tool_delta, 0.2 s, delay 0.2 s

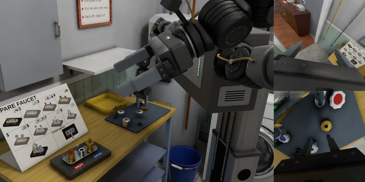R 50 691 1492, 0 100 0, 89 0 46, 48. L -23 150 445, -87 48 -9, -12 -4 99, 110. Base. Camera 758, 1 37 93, 100 -2 0

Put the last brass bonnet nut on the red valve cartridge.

R527532514500501506500 L500500500 B500500500
